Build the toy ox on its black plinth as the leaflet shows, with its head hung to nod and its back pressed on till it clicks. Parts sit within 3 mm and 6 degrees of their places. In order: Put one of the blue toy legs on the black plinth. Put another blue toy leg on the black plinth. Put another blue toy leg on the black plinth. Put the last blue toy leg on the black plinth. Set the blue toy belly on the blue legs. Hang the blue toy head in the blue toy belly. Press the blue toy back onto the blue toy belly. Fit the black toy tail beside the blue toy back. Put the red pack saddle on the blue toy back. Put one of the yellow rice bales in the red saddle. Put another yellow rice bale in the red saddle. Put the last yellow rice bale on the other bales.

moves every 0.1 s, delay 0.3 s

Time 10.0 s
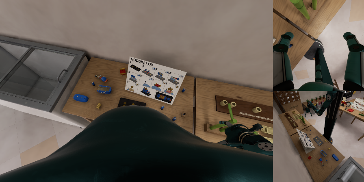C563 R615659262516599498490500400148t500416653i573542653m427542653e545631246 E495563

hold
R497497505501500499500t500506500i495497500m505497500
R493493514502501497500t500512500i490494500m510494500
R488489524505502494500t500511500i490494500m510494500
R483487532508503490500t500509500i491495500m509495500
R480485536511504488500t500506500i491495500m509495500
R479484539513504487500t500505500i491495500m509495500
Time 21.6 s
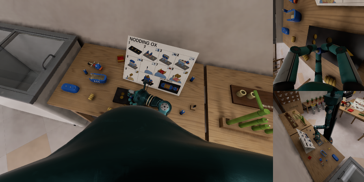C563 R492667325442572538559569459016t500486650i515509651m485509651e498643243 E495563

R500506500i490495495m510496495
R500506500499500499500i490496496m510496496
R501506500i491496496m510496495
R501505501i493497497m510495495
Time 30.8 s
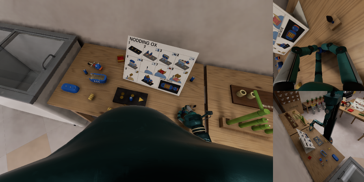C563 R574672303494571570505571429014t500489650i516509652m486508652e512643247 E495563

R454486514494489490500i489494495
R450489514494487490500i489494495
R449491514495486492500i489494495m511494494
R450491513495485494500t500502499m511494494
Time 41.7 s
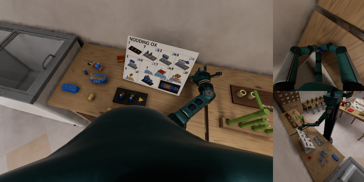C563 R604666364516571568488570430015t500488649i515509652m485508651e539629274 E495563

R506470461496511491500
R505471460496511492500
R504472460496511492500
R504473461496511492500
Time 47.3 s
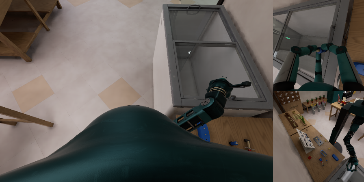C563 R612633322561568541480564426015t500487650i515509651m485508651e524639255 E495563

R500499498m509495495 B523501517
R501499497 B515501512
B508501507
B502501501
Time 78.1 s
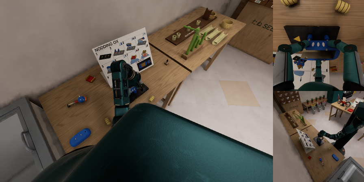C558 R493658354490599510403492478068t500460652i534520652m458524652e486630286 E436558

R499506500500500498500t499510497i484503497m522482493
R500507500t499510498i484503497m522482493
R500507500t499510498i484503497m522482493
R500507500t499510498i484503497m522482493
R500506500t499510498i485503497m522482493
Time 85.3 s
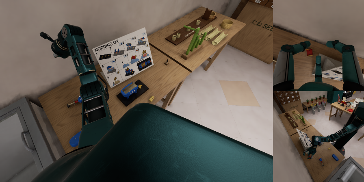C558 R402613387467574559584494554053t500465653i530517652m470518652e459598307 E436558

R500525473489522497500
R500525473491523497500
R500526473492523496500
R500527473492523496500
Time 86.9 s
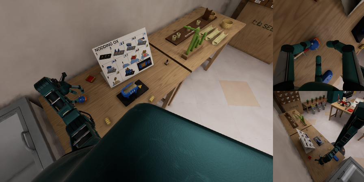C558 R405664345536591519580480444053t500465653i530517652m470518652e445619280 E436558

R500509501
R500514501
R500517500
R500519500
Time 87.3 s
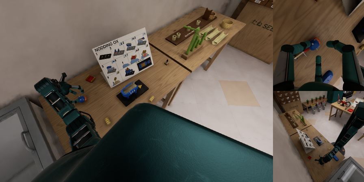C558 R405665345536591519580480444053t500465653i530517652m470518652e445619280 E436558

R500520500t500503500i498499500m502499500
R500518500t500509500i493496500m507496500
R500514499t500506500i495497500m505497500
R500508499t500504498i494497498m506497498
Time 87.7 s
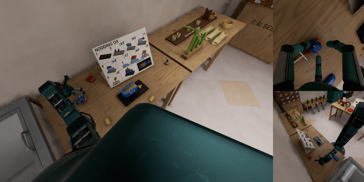C558 R405672345536591519580480444053t500465653i530517652m470518652e446619279 E436558

Rt500507497i490494496m511494496
Rt500512495i483490492m516491493
R500501500
Ri484491493m514492494
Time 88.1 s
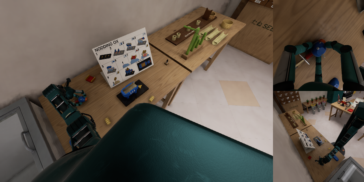C558 R404678345536591519580480444042t500471652i526515652m474515652e446620279 E436558

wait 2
R500492500
R502482501500500501500
R513477505502499504500
R528477508504497506500
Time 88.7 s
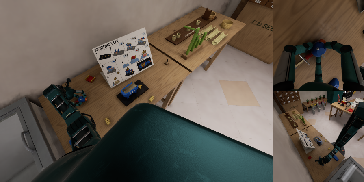C558 R404678345536591519580480444040t500473651i525515651m476514651e446620279 E436558

R542480510506495508500
R549483512507495509500
R551486512507495508500
R551487512507495507500
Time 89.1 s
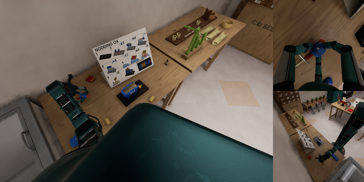C558 R412668348529593524583488446040t500473651i525514651m475514651e452625277 E436558

R551487511507495505500
R551486511506496504500
R551485511505496502500
R551486511504497500500
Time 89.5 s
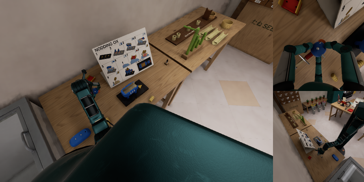C558 R434662353515592536588504452040t500473651i525514651m475514651e469635272 E436558

R549487511502497498500
R549487512501497497500
R550487513500498496500
R551488513498498495500
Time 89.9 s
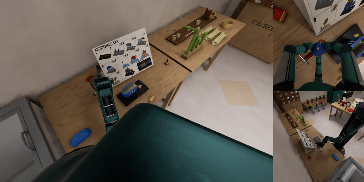C558 R455656358511590543590509458040t500473651i525514651m475514651e480638270 E436558

R550490514496498494500t500510497m515493494
R550492515495498493500
R550494515493499492500m515493494
R549497515492499492500m515493494
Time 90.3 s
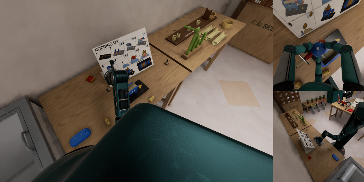C558 R477651363514589543592503462040t500473651i525514651m475514651e487636275 E436558

R545504515491499492500m515493494
R539512513491500493500m515493494
R523518507495500495500m515493494
R508520502m515493494
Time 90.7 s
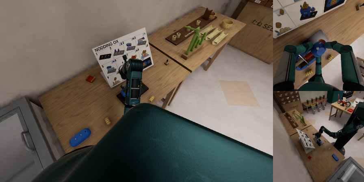C558 R498649369523591534593489464040t500473652i525514651m475514652e494630286 E436558

R500513499m515493494
Ri485490494m515493494
Ri485490494m515493494
Ri485490494m515493494
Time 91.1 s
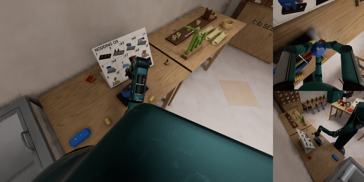C558 R507657372529592528592482465040t500473652i525514651m475514652e498626290 E436558

Rm515493494
R499503500i485490493m515493494
R499505500i485490493m515493494
R499507500500500499500i485490493m515493494
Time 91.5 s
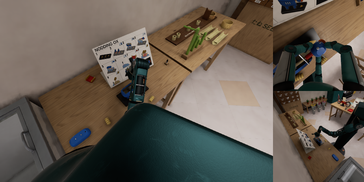C558 R507657372529592528592482465039t500473652i525514652m475514652e498627289 E436558

R499507500i485490493m515493494
R500506500i485490493m515493494
R500505500i485490493m516493494
R500503499i485490493m516494494
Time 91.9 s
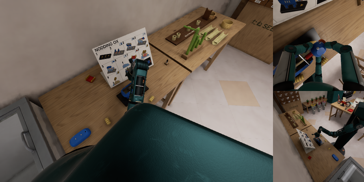C558 R507659372529591528592481465039t500473652i525514652m475514652e497627289 E436558

Ri485490493m516494494
Ri486491494m516494494
R500500500i486491494m516494494
Rt500508497i489493496m512495496
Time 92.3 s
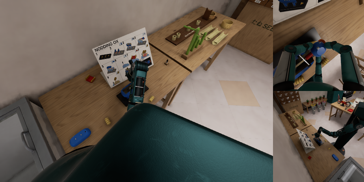C558 R506661372530591528592481465039t500473652i524514651m476514652e497628288 E436558

Rt500503499i496498499m504498499
R500499500t500499500i501500500m499500500
Rt500499500
Rt500498500i501501500m499501500
Rt500498500i502501500m498501500
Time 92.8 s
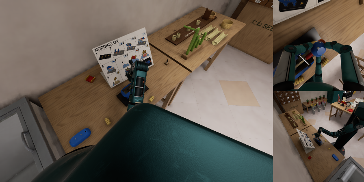C558 R507661372529591528592481465040t500472652i525514652m475514652e497628288 E436558

Rt500494500i505503500m496503500
hold
Rt500496500m497502500
hold
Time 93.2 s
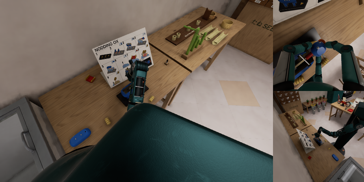C558 R507661372529591528592481465044t500470652i526515652m473515652e497628288 E436558

Rt500499500
hold
hold
hold
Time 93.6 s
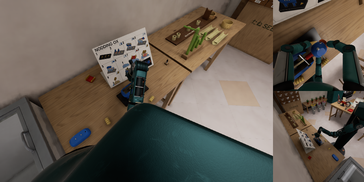C558 R507661372529591528592481465054t500465652i531518652m469518652e497628288 E436558

hold
hold
hold
hold
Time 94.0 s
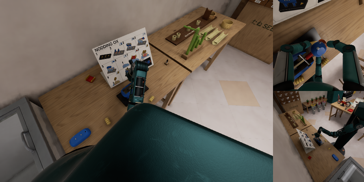C558 R507661372529591528592481465055t500464652i531518652m469518652e497628288 E436558

hold
hold
R500491500
R500481500
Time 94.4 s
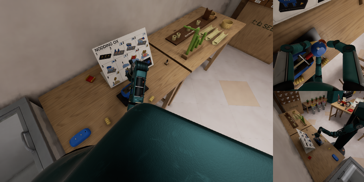C558 R507661372529591528592481465055t500464652i531518652m469518652e497628288 E436558

R500473500
R498472498500499501500t500496500i503502500m497502500
R490477490501496504500t500491500i508505500m492505500
R480483480502493507500t500486500i512507500m487507500
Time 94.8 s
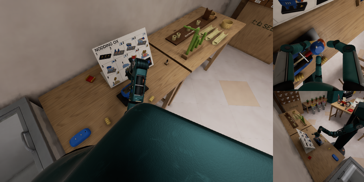C558 R507656372529591528592481465055t500464652i531518652m469518652e497627289 E436558

R470492470503491510500t500488500i511507500m488507500
R464499465504489512500
R461503462504487512500
R460505462504486511500
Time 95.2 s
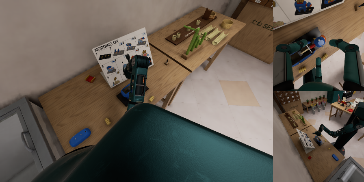C558 R502647368523592532595487470071t500455652i538522652m462522652e498627289 E436558

R460507462503486509500
R461508463502487508500
R461509463500487508500
R461509462499486507500
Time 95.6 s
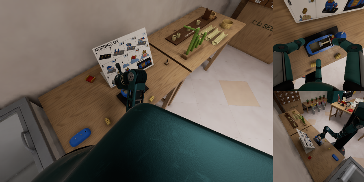C558 R483648351499591540599506490087t500448652i545526652m455526652e495636276 E436558

R462510462498485505500
R463511463497485504500
R463511463496486505500
R463510462495485505500
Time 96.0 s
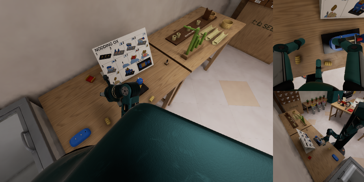C558 R466651335482590539598515510087t500448652i545526652m455526652e492641262 E436558

R464510462494485505500
R465510463493485505500
R466510464491485505500
R468509466489485505500
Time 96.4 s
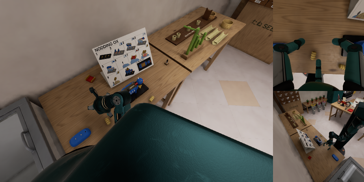C558 R450656318469591528593522530087t500448652i545526652m455526652e489644253 E436558

R471508469488485506500
R473507473487486506500
R475506476487487506500
R477505478486488507500
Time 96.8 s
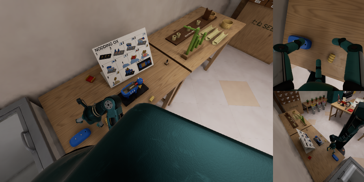C558 R435660302458591508582534545087t500448652i545526652m455526652e488644249 E436558

R479505479486489507500
R480505481486489507500
R481505483486490507500
R482507484486491507500
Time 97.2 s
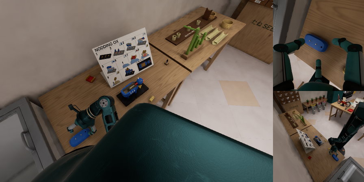C558 R426662292452586485571548551087t500448652i545526652m455526652e486644251 E436558

R486509488489493506500
R491510492493495504500
R496506496496498502500
hold
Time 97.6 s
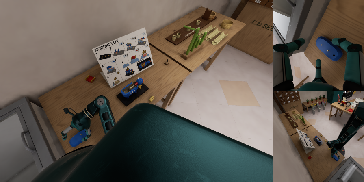C558 R417665283448574458556567549087t500448652i545526652m455526652e483643255 E436558

hold
R500500500
R500501500
R500505499
R501510499500499500500
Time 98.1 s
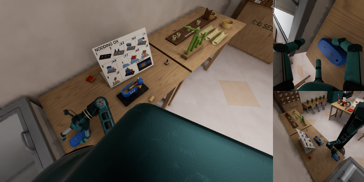C558 R415667281447570453553571547087t500448652i545526652m455526652e482642257 E436558

R501515500
R500518501t500503500i497498500m503498500
R500518500t500509500i493496500m507496500
R500515500t500512500i489494500m510494500
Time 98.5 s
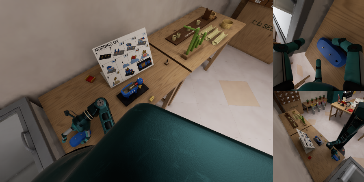C558 R415670281447570452552571547087t500448652i545526652m455526652e482642256 E436558

R500509500t500512500i490494500m510494500
Rt500501500i498499500m503498500
Rt500504499i495497499m506497499
Rt500508498i488493497m513493497
